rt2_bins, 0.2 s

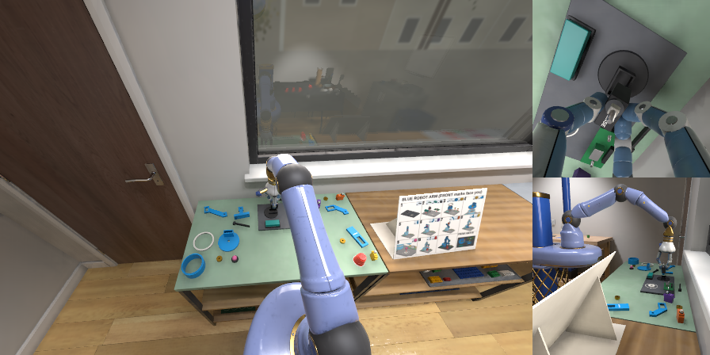R 640 56 896, -1 -2 -100, 100 -3 -1, 12, tips 0 -25 152, 6 6 146, -6 6 145. Base. Camera 23 144 1624, 75 -6 -66, -8 -100 0

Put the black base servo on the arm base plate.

0 128 128 128 128 128 128 255 128 128 128 128 128 128 128 128 128 128 128 128
